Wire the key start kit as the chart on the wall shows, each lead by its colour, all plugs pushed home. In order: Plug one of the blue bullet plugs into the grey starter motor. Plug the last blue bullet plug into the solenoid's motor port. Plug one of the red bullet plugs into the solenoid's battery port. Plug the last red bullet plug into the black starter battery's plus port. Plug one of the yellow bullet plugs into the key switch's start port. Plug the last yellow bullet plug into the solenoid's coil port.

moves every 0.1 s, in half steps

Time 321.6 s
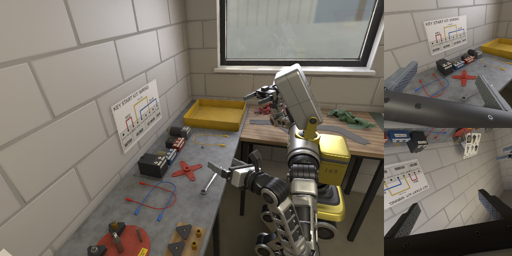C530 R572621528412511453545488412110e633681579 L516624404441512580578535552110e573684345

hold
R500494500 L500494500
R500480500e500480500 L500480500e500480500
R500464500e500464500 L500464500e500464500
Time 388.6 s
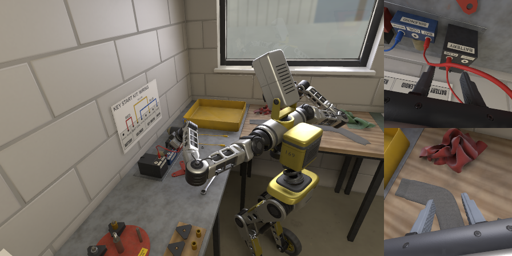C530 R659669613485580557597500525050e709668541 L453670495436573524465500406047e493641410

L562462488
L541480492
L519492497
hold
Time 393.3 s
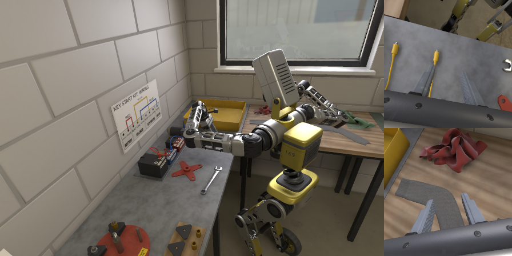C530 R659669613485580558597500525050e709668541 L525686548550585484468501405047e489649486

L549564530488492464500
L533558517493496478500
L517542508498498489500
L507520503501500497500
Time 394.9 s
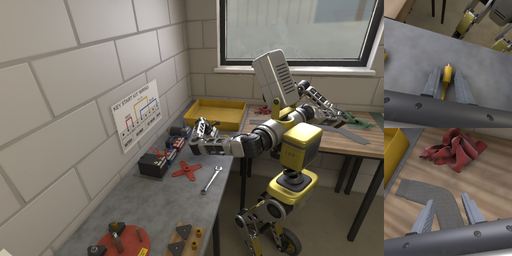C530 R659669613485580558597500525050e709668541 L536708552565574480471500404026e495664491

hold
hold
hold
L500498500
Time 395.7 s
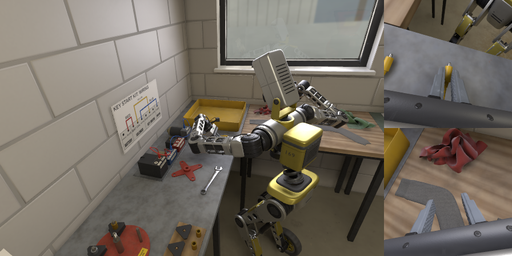C530 R659669613485580558597500525050e709668541 L536701552565574480471500404012e494662491

L496458501
hold
hold
hold
L486482497504500507500
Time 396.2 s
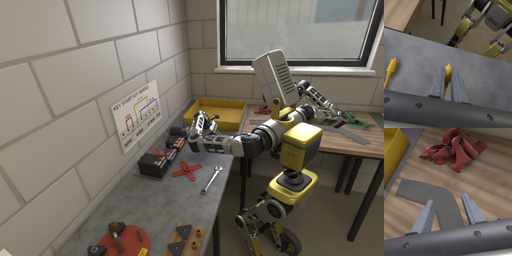C530 R659669613485580558597500525050e709668541 L535697552565574480471500404012e494659491

L471464495509500518500
L451454494518502534500
L435456493526506547500
L425460492529508555500
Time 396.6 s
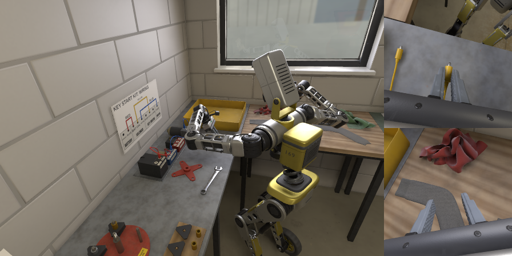C530 R659669613485580557597500525050e709668541 L526689551546588490468505405012e489651486

L420466491529508558500
L414476490530508559500
L409484489530508559500
L407490490527508559500e483472449
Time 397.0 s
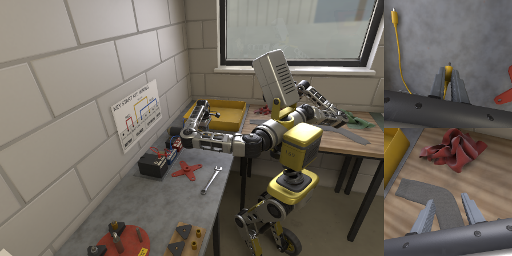C530 R659669613485580558597500525050e709668541 L508683549504599510459511409012e484642476

L407494490525508560500
L408498491524506561500
L409500493524506561500
L408502499524506561500
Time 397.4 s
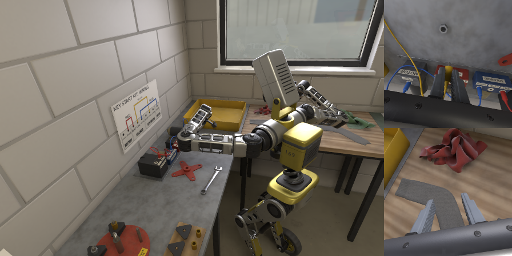C530 R659669613485580558597500525050e709668541 L490683547468591526452507413012e481640465

L408508506521506558500
L411520521516504542500
L415528535509502525500
L428528536503500512500
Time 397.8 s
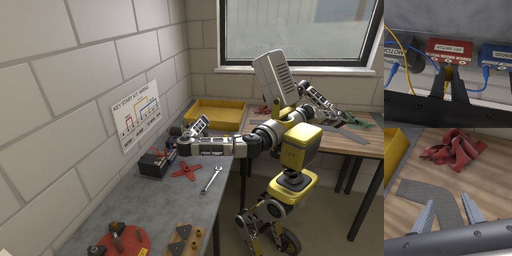C530 R659669613485580558597500525050e709668541 L469686551439569538447500415012e481644461

L443520533
L463510524
L477504515
L490502507
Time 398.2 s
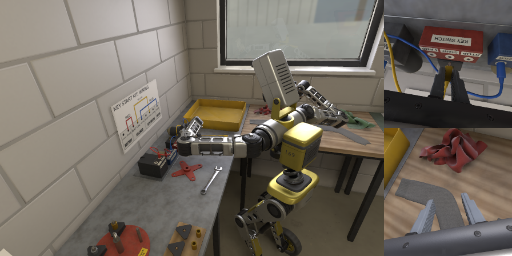C530 R659669613485580558597500525050e709668541 L460689556437568539447500415012e481645464

hold
hold
L500500500
L500502500
L501508502
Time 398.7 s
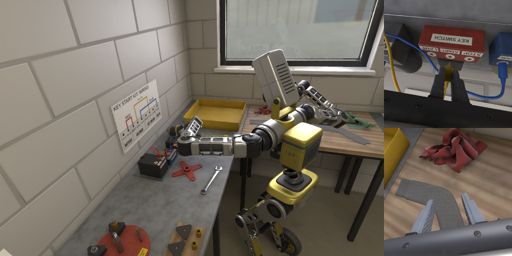C530 R659669613485580558597500525050e709668541 L460689556437568539447500415012e481645464

L499516503500502500500
L499518503
L500518500
L501516502
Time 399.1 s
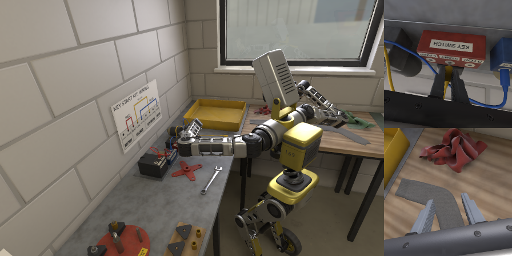C530 R659669613485580558597500525050e709668541 L460693557438568539446500416012e481647465

L502520499500500500500
L502524499
L502528499
L500528500
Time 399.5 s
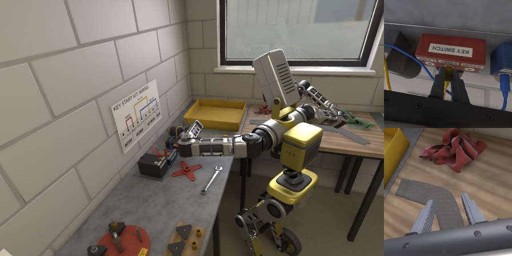C530 R659669613485580558597500525050e709668541 L460695557436566540447500415012e481648465

L500520500
L500508500
L502496499
L502494499
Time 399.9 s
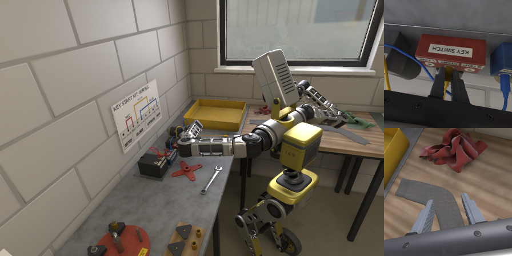C530 R659670613485581557597500525050e709668541 L460695557438567539446500416012e481648465

hold
hold
hold
L502494499500500500514
L502494499500500500511
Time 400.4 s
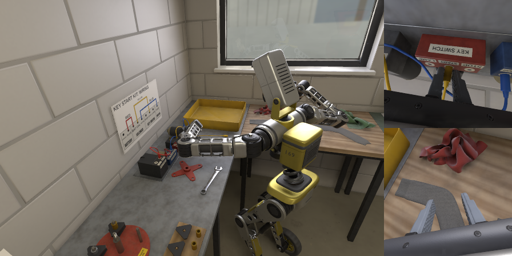C530 R659669613485580558597500525050e709668541 L460695557438568540446500416027e481648465

hold
hold
L502498499
L518484491
L539468479501500497500
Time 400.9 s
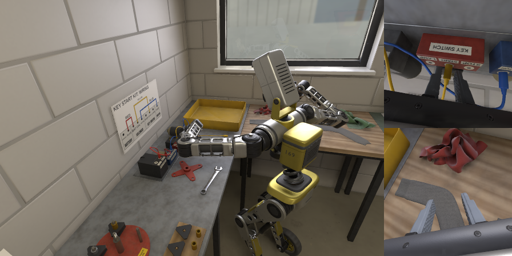C530 R659669613485580557597500525050e709668541 L461693556438568539446500416023e481647464

L566452466499496484500
L590448462498494468500
L605464485494490451500
Re500502500 L612488517491488439505e508482548
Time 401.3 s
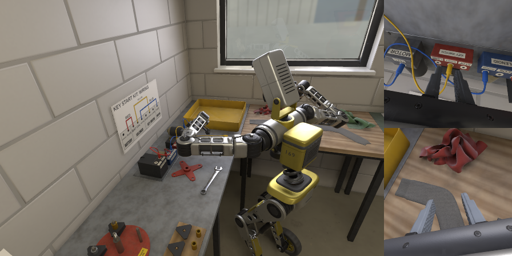C530 R659669613485580558597500525050e709668541 L479684550452580536451510413023e481642462

L612502543489486433500
L609504555486484432504
L607504561485482433500
L604502563483482434505
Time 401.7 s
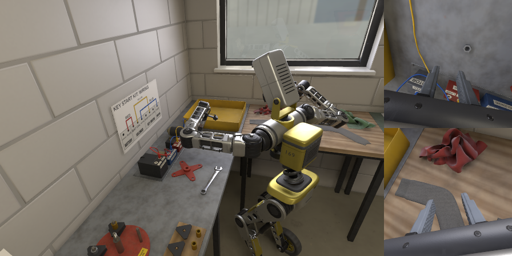C530 R659669613485580558597500525050e709668541 L502684560492597524469521407033e485642479

L602504564481482436500
L601508563480484437505
L602514560477484436500
L599524555475484440505
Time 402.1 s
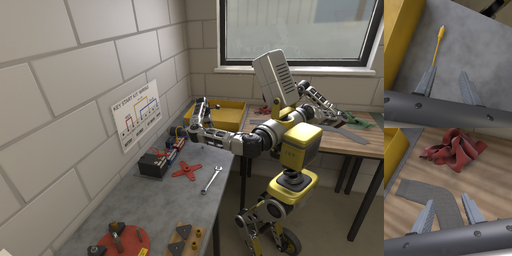C530 R659669613485580558597500525050e709668541 L524686574536593510490515402043e496647497

L593540546476486446500
L581554535480488456500
L554552520487492473500
L527540508495496489500
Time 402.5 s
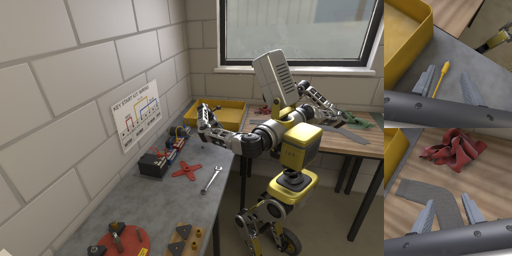C530 R659669613485580557597500525050e709668541 L540695581563578501501500400048e508656508

L508522502
L502508499500500500500
hold
hold
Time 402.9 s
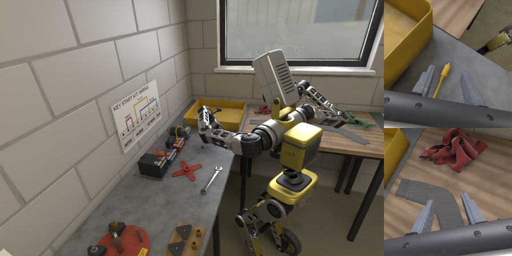C530 R659669613485580558597500525050e709668541 L542698581564577501502500400048e509658509

L498500501
hold
L506510501500500500487
L514530503
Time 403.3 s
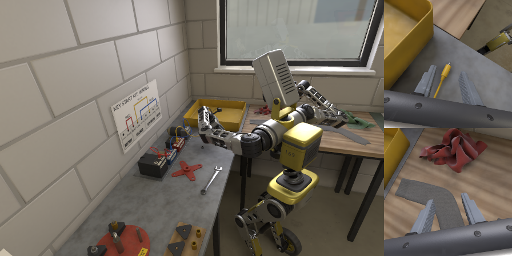C530 R659669613485580558597500525050e709668541 L542700581564577501502500400034e509658509

L518544502500500500487
L516544502
L510532501
L504520499
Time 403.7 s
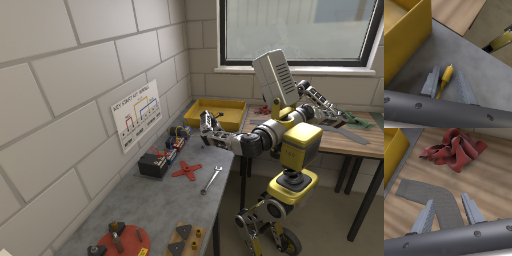C530 R659669613485580558597500525050e709668541 L545708582564577501502500400030e511662509

L501510502
hold
L500502500
L499500498500500500470
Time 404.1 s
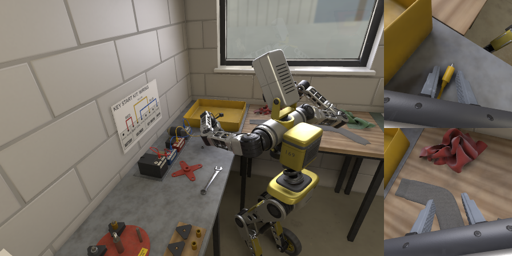C530 R659669613485580558597500525050e709668541 L545708582564577501502500400030e512663509

hold
hold
hold
L500498500
L500488500
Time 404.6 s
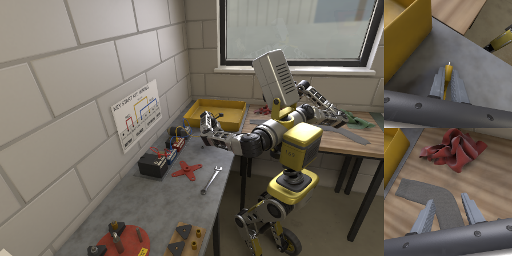C530 R659669613485580558597500525050e709668541 L545708582564577501502500400012e511663509

L500472500
L496450501
L493438500
L496456501
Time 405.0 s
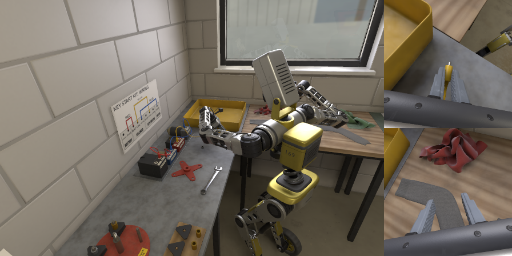C530 R659669613485580558597500525050e709668541 L544699582564577501502500400012e509659509

hold
L500500500
hold
L499496498
L491478494502500503500
